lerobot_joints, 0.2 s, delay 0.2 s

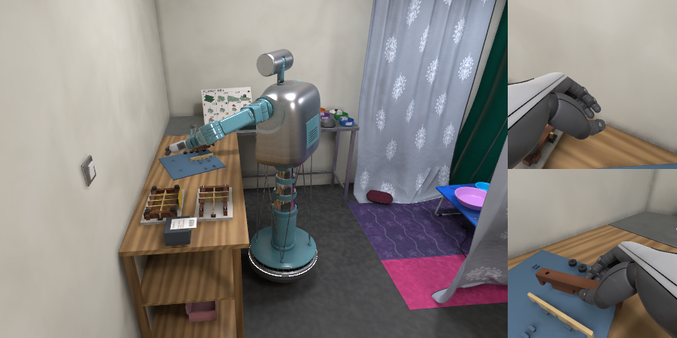R joints 39 10 -53 79 2 -47 96, 582 19 92, 26 64 -73, 93 -37 0, 14, tips 15 32 124, 22 61 125, 4 61 125. L joints 83 81 -109 122 0 -62 172, 505 423 222, 78 -26 -57, -31 -95 0, 13, tips 15 -33 124, 21 -61 125, 4 -61 125. Torso joints 369. Base. Camera -785 1673 1020, 46 -76 -47, -86 -51 -1
{"right_j1.pos": 38.6, "right_j2.pos": 10.4, "right_j3.pos": -52.7, "right_j4.pos": 79.5, "right_j5.pos": 1.8, "right_j6.pos": -46.5, "right_j7.pos": 95.9, "right_grip.pos": 15, "right_thumb_x.pos": 15.4, "right_thumb_y.pos": 31.8, "right_thumb_z.pos": 124.1, "right_index_x.pos": 21.5, "right_index_y.pos": 61.2, "right_index_z.pos": 125.1, "right_middle_x.pos": 3.6, "right_middle_y.pos": 61.3, "right_middle_z.pos": 125.4, "left_j1.pos": 83.3, "left_j2.pos": 81.2, "left_j3.pos": -109.4, "left_j4.pos": 122.2, "left_j5.pos": 0.1, "left_j6.pos": -62.1, "left_j7.pos": 172.3, "left_grip.pos": 14, "left_thumb_x.pos": 14.9, "left_thumb_y.pos": -32.9, "left_thumb_z.pos": 123.9, "left_index_x.pos": 21.2, "left_index_y.pos": -61.1, "left_index_z.pos": 125.1, "left_middle_x.pos": 4.2, "left_middle_y.pos": -61.0, "left_middle_z.pos": 125.1, "t1.pos": 369.1, "forward.pos": 0.0, "left.pos": 0.0, "turn_left.pos": 0.0}

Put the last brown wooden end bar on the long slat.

{"right_j1.pos": 45.0, "right_j2.pos": 26.7, "right_j3.pos": -61.6, "right_j4.pos": 86.4, "right_j5.pos": 32.1, "right_j6.pos": -34.8, "right_j7.pos": 76.1, "right_grip.pos": 0, "right_thumb_x.pos": 17.2, "right_thumb_y.pos": 50.6, "right_thumb_z.pos": 117.7, "right_index_x.pos": 20.7, "right_index_y.pos": 48.1, "right_index_z.pos": 120.3, "right_middle_x.pos": 4.0, "right_middle_y.pos": 53.4, "right_middle_z.pos": 122.4, "left_j1.pos": 83.3, "left_j2.pos": 81.2, "left_j3.pos": -109.4, "left_j4.pos": 122.2, "left_j5.pos": 0.2, "left_j6.pos": -62.2, "left_j7.pos": 172.3, "left_grip.pos": 13, "left_thumb_x.pos": 15.0, "left_thumb_y.pos": -32.7, "left_thumb_z.pos": 124.0, "left_index_x.pos": 21.2, "left_index_y.pos": -60.8, "left_index_z.pos": 125.1, "left_middle_x.pos": 4.2, "left_middle_y.pos": -60.4, "left_middle_z.pos": 125.2, "t1.pos": 369.0, "forward.pos": 0.1, "left.pos": -0.2, "turn_left.pos": 0.0}
